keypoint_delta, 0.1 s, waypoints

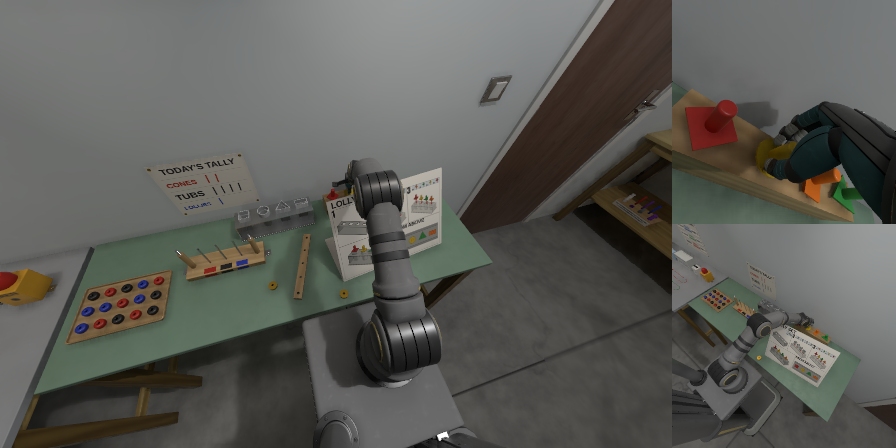R 54 668 683, 0 100 0, -7 0 100, 18, tips 13 25 104, 18 55 105, 3 55 105. Base. Camera 757, 0 80 60, 100 0 0

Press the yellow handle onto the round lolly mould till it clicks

R500500500500500505500500495t500501500i500496500m500498500 B500500500
